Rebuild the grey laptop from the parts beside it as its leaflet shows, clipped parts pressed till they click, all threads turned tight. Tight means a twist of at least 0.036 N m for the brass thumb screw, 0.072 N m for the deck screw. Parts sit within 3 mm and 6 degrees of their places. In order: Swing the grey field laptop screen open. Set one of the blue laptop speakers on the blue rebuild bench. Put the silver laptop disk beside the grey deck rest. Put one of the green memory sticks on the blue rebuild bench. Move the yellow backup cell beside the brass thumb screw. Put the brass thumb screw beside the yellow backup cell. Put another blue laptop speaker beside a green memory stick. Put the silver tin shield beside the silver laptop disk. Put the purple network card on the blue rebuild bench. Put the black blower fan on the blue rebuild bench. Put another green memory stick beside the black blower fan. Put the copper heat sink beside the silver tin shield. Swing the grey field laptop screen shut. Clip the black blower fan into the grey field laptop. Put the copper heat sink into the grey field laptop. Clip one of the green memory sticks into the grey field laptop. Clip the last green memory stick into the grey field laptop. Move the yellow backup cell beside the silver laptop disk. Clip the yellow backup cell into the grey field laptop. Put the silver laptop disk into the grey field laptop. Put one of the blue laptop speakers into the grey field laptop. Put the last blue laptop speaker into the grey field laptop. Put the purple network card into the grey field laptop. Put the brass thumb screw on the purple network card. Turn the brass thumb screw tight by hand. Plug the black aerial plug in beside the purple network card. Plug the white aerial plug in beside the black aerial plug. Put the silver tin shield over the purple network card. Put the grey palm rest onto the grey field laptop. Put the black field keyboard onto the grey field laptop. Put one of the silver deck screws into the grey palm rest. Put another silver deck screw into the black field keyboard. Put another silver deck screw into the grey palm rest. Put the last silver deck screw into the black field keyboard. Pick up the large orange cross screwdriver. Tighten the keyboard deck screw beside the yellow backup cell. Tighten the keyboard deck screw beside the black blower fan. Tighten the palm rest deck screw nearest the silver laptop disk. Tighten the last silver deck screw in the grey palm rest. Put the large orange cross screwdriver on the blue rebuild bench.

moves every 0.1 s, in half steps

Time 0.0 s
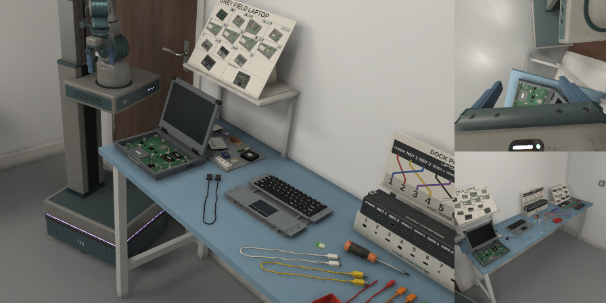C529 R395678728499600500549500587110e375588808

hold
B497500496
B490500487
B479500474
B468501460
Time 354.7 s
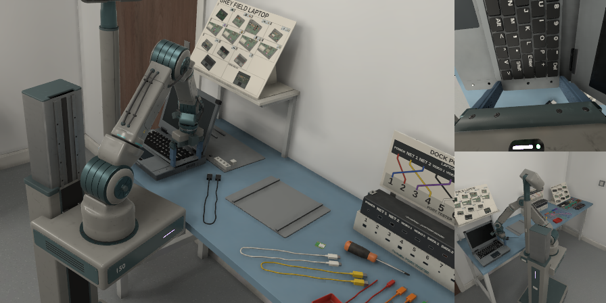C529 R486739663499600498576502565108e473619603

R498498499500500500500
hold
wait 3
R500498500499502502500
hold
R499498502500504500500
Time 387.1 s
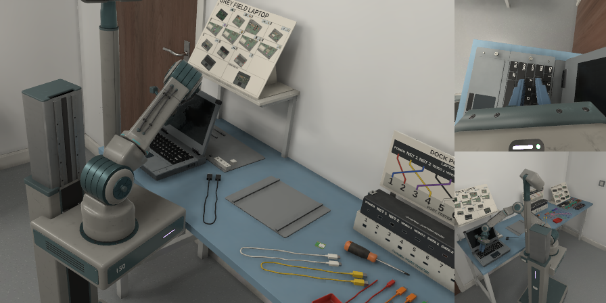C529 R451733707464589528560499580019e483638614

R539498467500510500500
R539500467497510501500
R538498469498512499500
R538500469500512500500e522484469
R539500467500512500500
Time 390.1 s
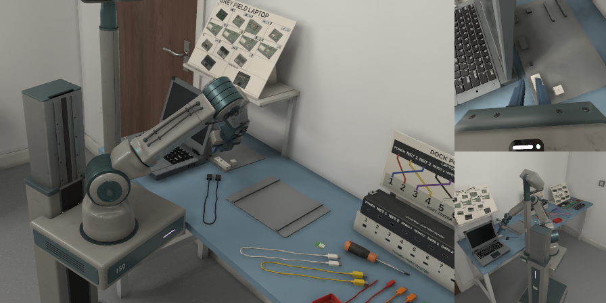C529 R515733677476581554592501539019e511635575

R522512515504500500500
R512512507
R503510502
R500504500502500501500
hold
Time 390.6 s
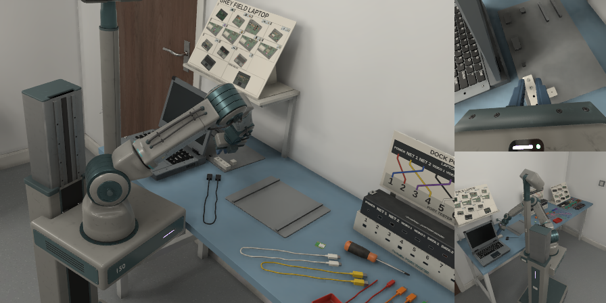C529 R518736679476579556592501539019e514640576

hold
R500502500500500500495
R500510500
R500522500
R500528500
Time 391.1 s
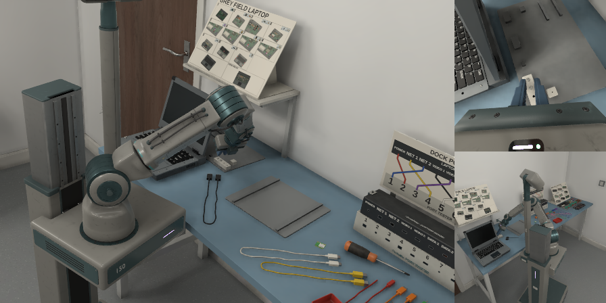C529 R518738679476579556592501539014e515641576

R499530502
R499524502
R500516500499500497500
hold
R498502499500500500485
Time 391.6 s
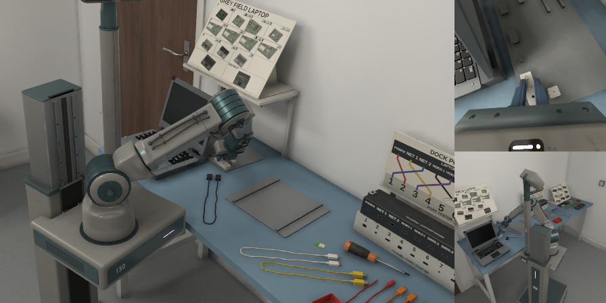C529 R518743680477580556592500539015e516644578

hold
hold
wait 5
R500500500
R500496500
R500488500e499494493
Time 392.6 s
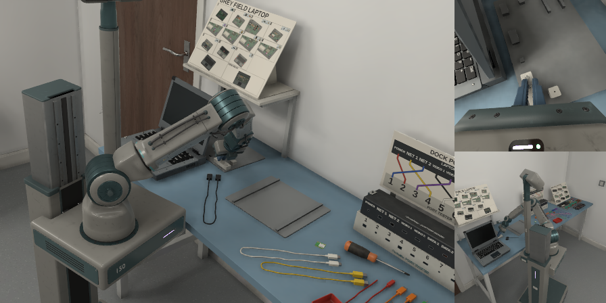C529 R518743680476579556592500539008e516644578

R496470495500498500500e495484488
R489456487500494500500e490472481
R465456469498484499500e491466472
R442466449498474499500
R415480434498468499500
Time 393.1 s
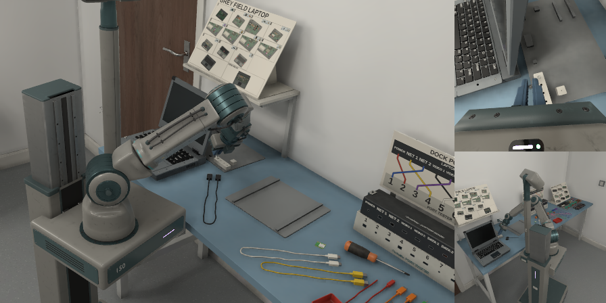C529 R511734673471580552587500549008e514637572

R396494428500468500500
R383500430500472500500
R383500434502478501500
R387502441502482501500e487478474
R397502447501484503500e489484482
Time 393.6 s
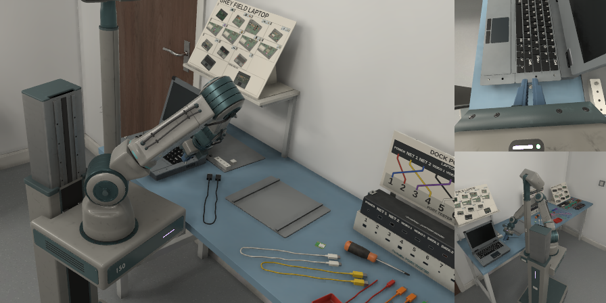C529 R482733656460580545574499567008e511629563

R424502460499488502500e492488491
R452502475500494500500
R479502488
hold
hold
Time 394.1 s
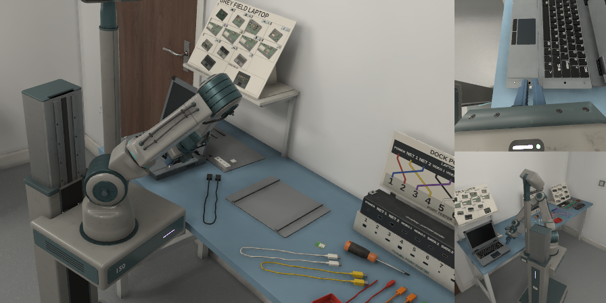C529 R471733650457579543570499571008e509627561

R500500500
R498500499500498500500
R496502503
R493504505
R490504506
R491504504502502501500
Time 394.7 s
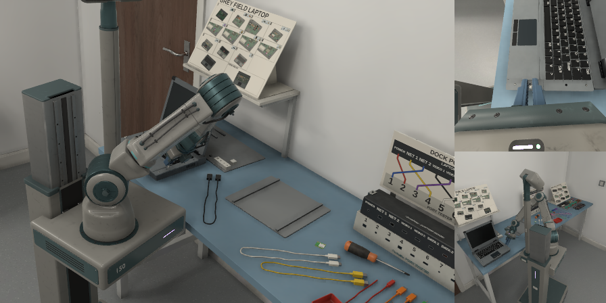C529 R469734650457579543570499572008e509627563

R493506505
R493506505
R494508503
R497510501
R500510500
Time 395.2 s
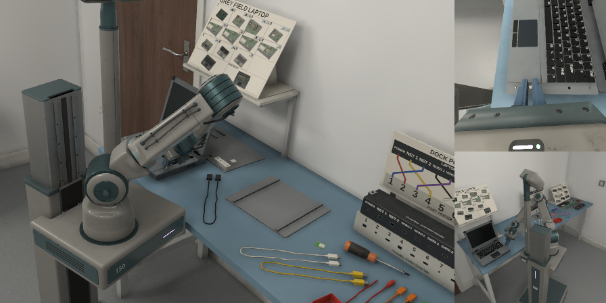C529 R468736651457579544570499571008e510629565

R500510500
R500512500
R501510498
R500494500
hold
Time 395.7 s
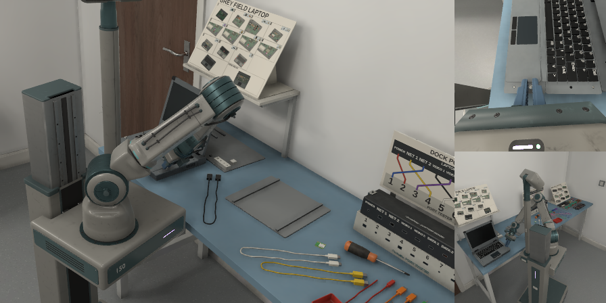C529 R468738651457579544570499571008e511630566

hold
hold
hold
hold
R501502498
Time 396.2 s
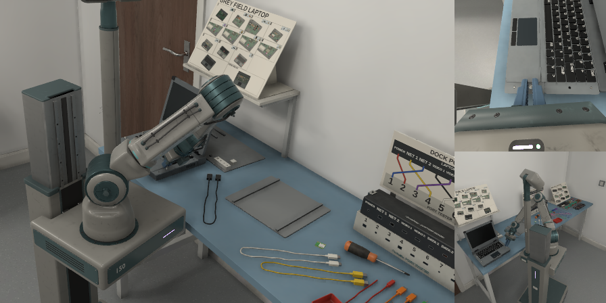C529 R468737652457579544570499571008e510629565

R501502498
R500502500
hold
R498500499
R499500497
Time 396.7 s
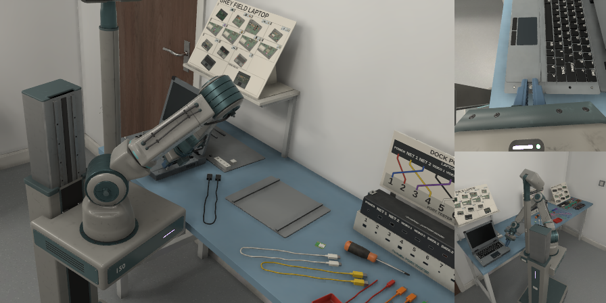C529 R468737651457579544570499571008e510629565

hold
R501500498
R503500499
R502500501
hold
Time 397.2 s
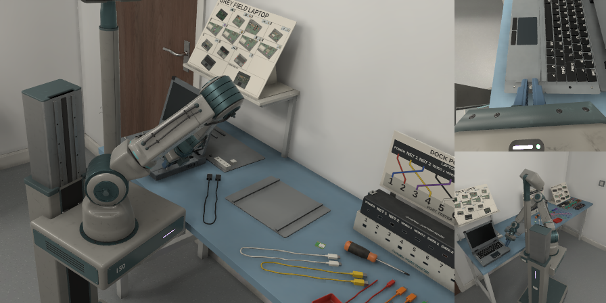C529 R468738651457579544570499571008e511630565

hold
hold
R500502500
R498506499
R498506499
R500504500
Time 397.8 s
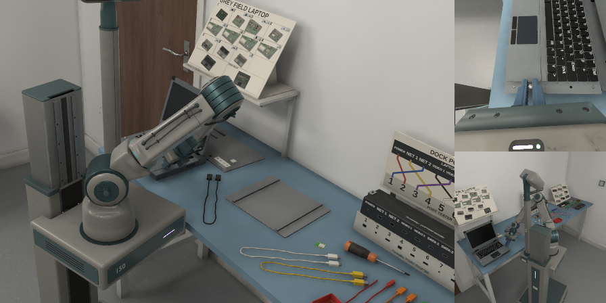C529 R468738651457579544570499571008e511630566

R500500500
hold
hold
hold
hold
hold
